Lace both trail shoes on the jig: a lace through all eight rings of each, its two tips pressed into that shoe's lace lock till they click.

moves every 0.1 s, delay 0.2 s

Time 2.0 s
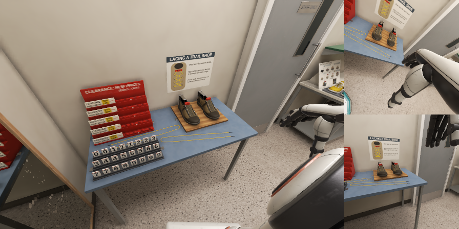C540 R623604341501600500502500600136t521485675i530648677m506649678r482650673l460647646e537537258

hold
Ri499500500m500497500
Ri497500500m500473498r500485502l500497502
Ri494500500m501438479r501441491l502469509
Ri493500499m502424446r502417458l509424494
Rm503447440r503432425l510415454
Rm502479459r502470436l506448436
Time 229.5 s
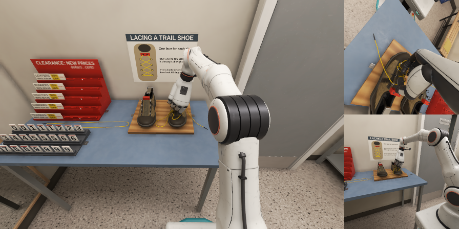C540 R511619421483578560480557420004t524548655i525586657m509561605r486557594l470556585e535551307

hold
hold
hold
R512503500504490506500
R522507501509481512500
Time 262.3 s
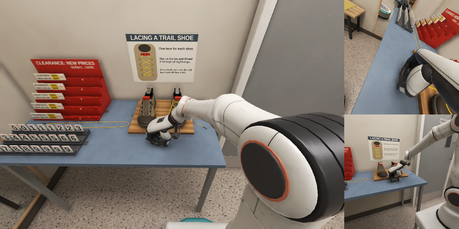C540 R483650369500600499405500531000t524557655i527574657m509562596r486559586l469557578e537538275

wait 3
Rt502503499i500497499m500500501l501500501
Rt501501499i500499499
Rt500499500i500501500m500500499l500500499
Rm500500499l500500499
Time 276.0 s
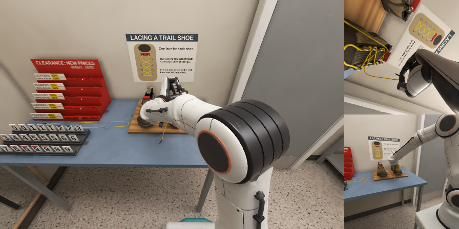C540 R517597429585503552449489585000t523558654i526575657m509564589r486560580l469560572e523544290

R497516507
R500510501
R502503500500499500500
hold
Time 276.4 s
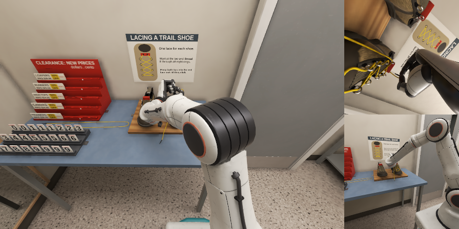C540 R513604435585503552448490585000t523558654i526575657m509564589r486560580l469560572e520548296

R501499499
hold
hold
hold
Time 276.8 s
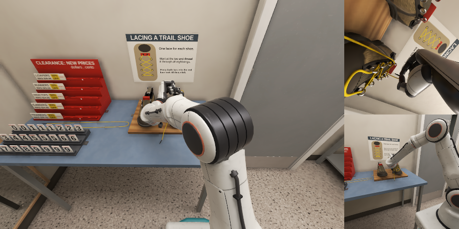C540 R513605435585503553448490585000t523558654i526575657m509564589r486560580l469560572e520548296

hold
hold
hold
hold
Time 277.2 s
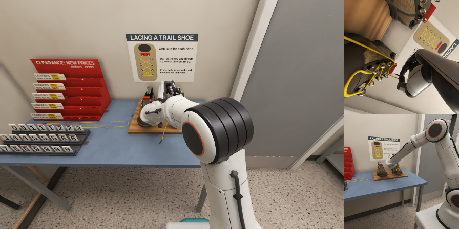C540 R513605435585503553447490585000t523558654i526575657m509564589r486560580l469560572e520548296

hold
hold
hold
hold
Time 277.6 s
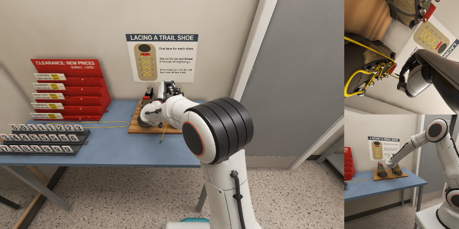C540 R513605435585503553447490585000t523558654i526575657m509564589r486560580l469560572e520548296

R501503500
R500506500
R500506500
R501504500
R501504499
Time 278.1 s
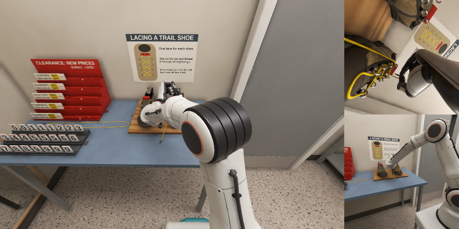C540 R513607436585503553447490584000t523558654i526575657m509564589r486560580l469560572e519548297

R501504499
R501504499
hold
hold
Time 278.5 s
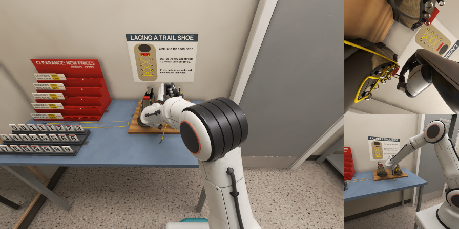C540 R513608436585503553447490584000t523558654i526575657m509564589r486560580l469560572e519549298

hold
hold
R501504499
R501506499
R502509499
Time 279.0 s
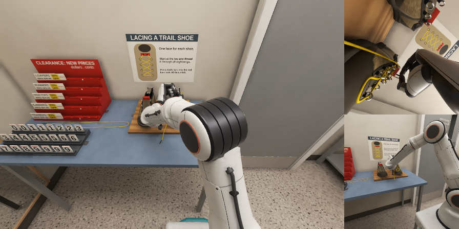C540 R513609436585503553447490584000t523558654i526575657m509564589r486560580l469560572e519549298

R502510499
R501507499500500500500
hold
hold
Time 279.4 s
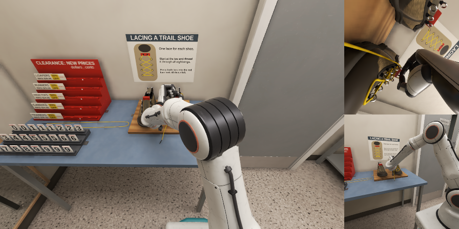C540 R513610436585503553447489584000t523558654i526575657m509564589r486560580l469560572e519549299

R501501499
R501497499
hold
R501497499
hold
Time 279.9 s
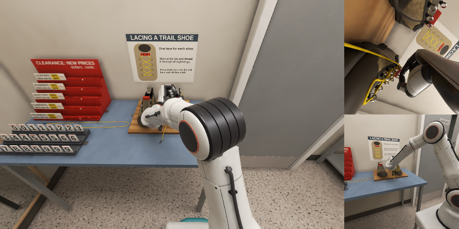C540 R513610436585503553448490585000t523558654i526575657m509564589r486560580l469560572e519549298

hold
Rt504517490i503484489m500500501r500501501l501499501
Rt503507495i502494495m500500503r500500504l502497504
Rt502495500i499506499m500499509r500497512l501498506
Rt500491501i498510500m500496513r500498508l501498507
Rt500490501i498511501m500498511r500499504
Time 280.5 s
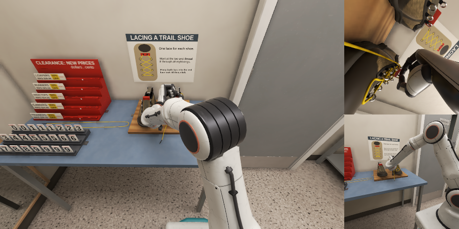C540 R513610436585503553448490584000t524557654i528575656m509564591r486560583l470557575e519549298

Rt500494501i499506501m499500507r500500503l500499502
Rt500498500i499501500l500500502
Rr500500503l500500502
R497499496m500500501r500499502l500500502
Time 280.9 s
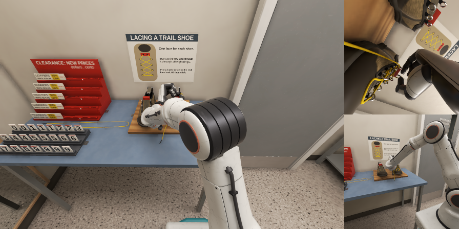C540 R513610436585503553447490584004t524548655i526586657m509561604r486558591l469556581e519549298

R488499491t500501500l501500502
R482496485l501500502
R481492479
R482487475
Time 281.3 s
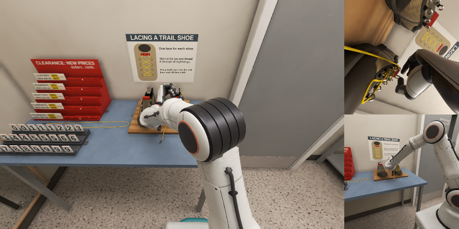C540 R509610433585503553447490584004t524548655i525586656m509561605r486557594l470556583e517549296

R482482472
R485482474
R489485478
R494491486
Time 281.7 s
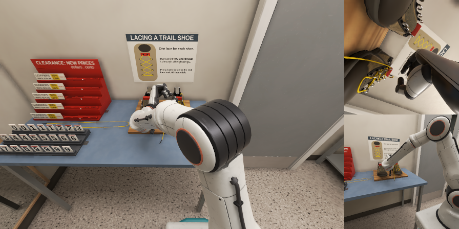C540 R501604422584503554447489584003t524549655i525586656m509561605r486557594l470556584e518545289

R498495494
hold
hold
Ri501499500
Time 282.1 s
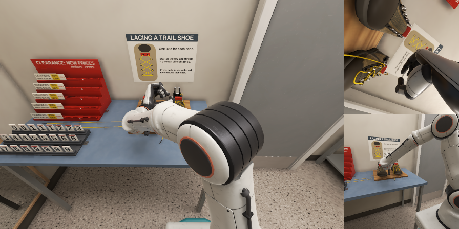C540 R498601418585503553447489584003t524549655i525586656m509561605r486557594l470556584e518544286

hold
hold
Ri499500500
hold
hold
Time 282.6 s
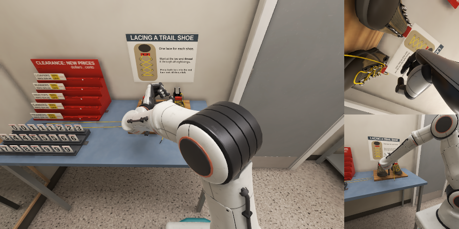C540 R498601418585503553448489584003t524549655i525585657m509561605r486557594l470556584e518544287

R499504488492496506500
R497510476484491513500
R496510470481488517500
R496513470479488519500
R496513471479489519500
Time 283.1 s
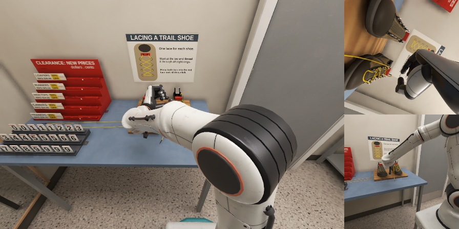C540 R497606410577524559440497580003t524549655i525585657m509561605r486557594l470556584e527539275

R496509477483491516500
R498506483487493512500
R499507485488494510500
R499507486489494510500
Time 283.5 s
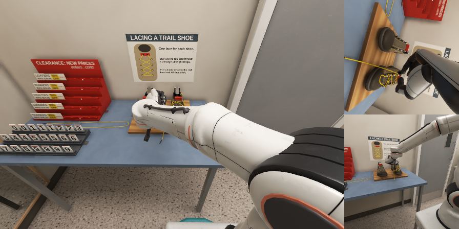C540 R494612400560554559429502570003t524549655i525585657m509561605r486557594l470556584e538537262

R498506486489494510500
R499506487489494510500
R499506488489495510500i501500500
R499506488490495509500
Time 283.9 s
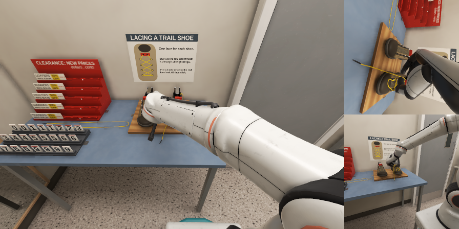C540 R492617394546570554422503563003t524549655i525585657m509561605r486557594l470556584e542537257

R499506489490495508500
R500506489490495508500i499500500
R499505489491495508500
R499506489491496508500
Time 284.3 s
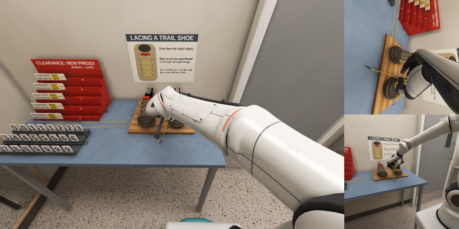C540 R491620388534582546417503556003t524549655i526585657m509562605r486557594l470556584e543537254

R499507488490495509500
R499510486487493511500
R498512484484492512500
R497514484483492513500
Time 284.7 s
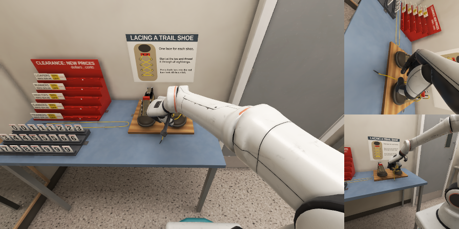C540 R490624382519592535413500548003t524549655i525585657m509562605r486557594l470556584e542537254

R498517489483493512500
R499522497483495509500
R500529503483498505500
R501532506486500502500
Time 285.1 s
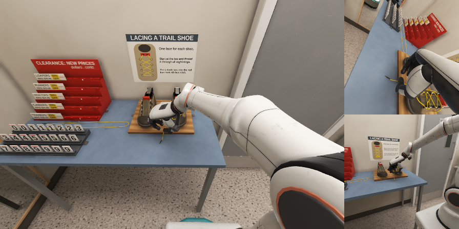C540 R487633377501599513408496539003t524549655i525585657m509562605r486557594l470556584e539537265

R501530504
R501523501498500500500
R501512499
hold
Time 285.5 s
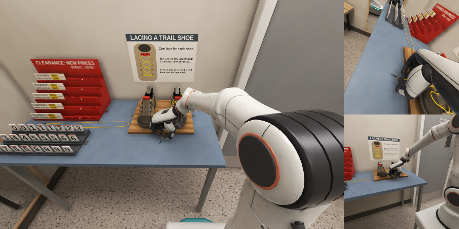C540 R487645378500600499408500539003t524549655i525585657m509562605r486557594l470556584e537539277

hold
hold
hold
R499502497500498500500
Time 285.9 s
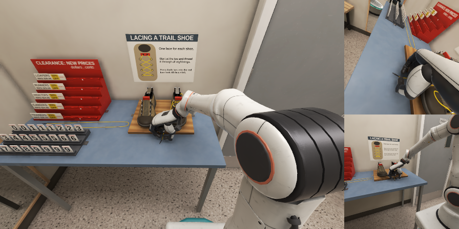C540 R487646378500600500408500539003t524549655i525585657m509562605r486557594l470556584e537539278

R497504495500497500500
R498505497500498500500
R500504499
R501505499
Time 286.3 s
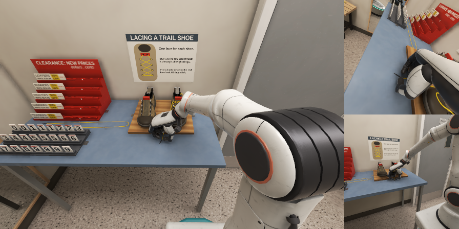C540 R486648377500600500407500537003t524549655i525585657m509562605r486557594l470556584e537539278

R500505499
R500503499
hold
R501501499
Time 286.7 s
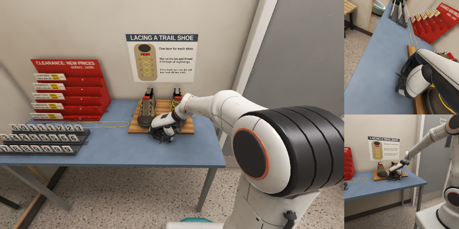C540 R486650377500600500407500537003t524549655i525585656m509561605r486557594l470556584e537539279

hold
Rt500499500i500500501
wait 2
Rt500505500i500496501
hold
Rt500505500i500496501
Rt500504500i500496501
Ri500496501
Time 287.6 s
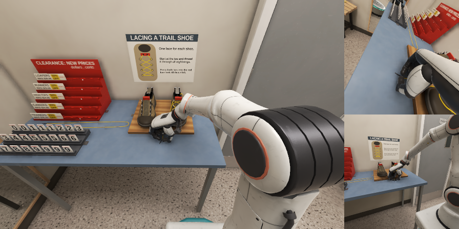C540 R486650377500600500407500537000t524553655i526581656m509561605r486557594l470556584e537539279

Rt500503500i500496501
Rt500504500i500495501
Rt500500499i500499500
R502500499t501507496i501493496m500501498r500501498l500500499
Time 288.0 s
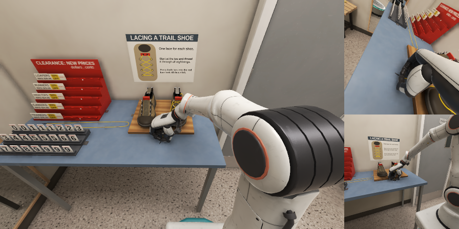C540 R486650377500600500407500537000t524557655i526576657m509561605r486557594l470556584e537539279

R502497499t502514492i503487492m500500495r500500496l500500496
R500491497t503520489i504482489r500500496l501500496
R499485495m500500495r500500496l501501496
R499486495m500500496r500500496l501501497
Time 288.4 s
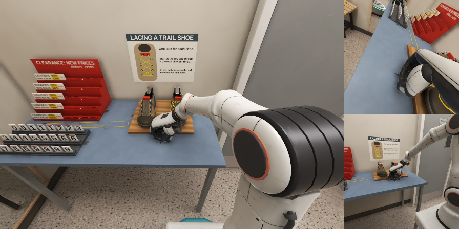C540 R486648376500600499407500537000t525558654i528575656m509562601r486557590l470556581e537539278

Rm500500496r500501496l501501497
R500498499m500500496r500501496l500501497
Rm500500496r500501496l500501497
Rm500500496r500501496l500501497
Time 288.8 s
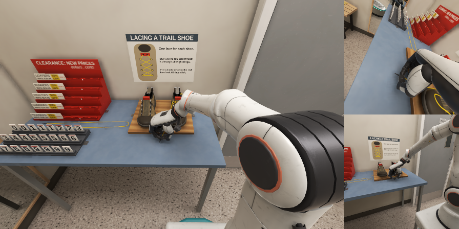C540 R486645375500600500407500537000t524558654i526575656m509562596r486558585l470558577e537539276

Rm500501496r499501497l500501497
R501497501
R503485507501505501500m500502498r499502498l500501498
R505470514502510501500
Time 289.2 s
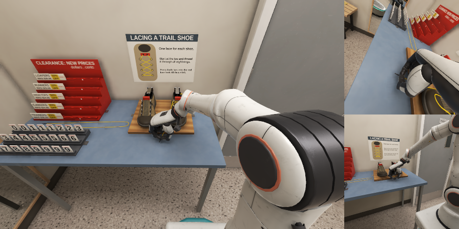C540 R486644375500600500407500537000t524558654i526575656m509563590r486558581l469559573e537539276

R507456521503514500500
R509450524504517500500
R509452524505517499500
R507458522506514497500
